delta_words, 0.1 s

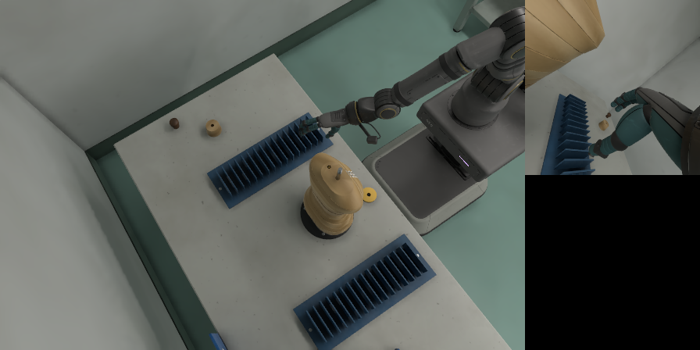R 87 1079 538, -44 90 -2, -90 -44 -3, 72, tips 13 -3 104, 18 81 105, 4 82 106. Base. Camera 1302, -6 93 36, 100 6 0

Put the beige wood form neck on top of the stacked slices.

R left 19 down 40 away 8 tipaway 1 ccw 2 tipright 11t500500500i500500500m500500500 B500500500
